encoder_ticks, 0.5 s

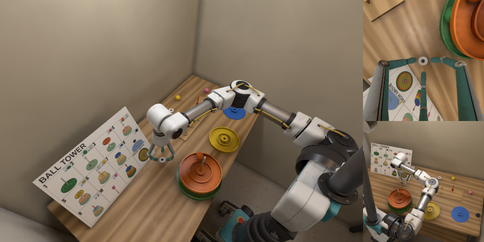R joints 99 -1 -88 88 91 -92 -50, 556 188 66, 0 0 -100, -75 67 0, 46, tips 0 -29 199, 25 14 199, -25 15 199. Torso joints 245. Base. Camera 191 453 862, 45 -47 -76, -68 -73 5
3180,2038,1049,3045,3088,997,1484,46,0,-29,199,25,14,199,-25,15,199,245,0,0,2048

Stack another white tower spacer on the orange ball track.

3156,2037,1032,3043,3065,1015,1482,46,0,-30,200,26,15,200,-25,15,199,245,0,0,2048
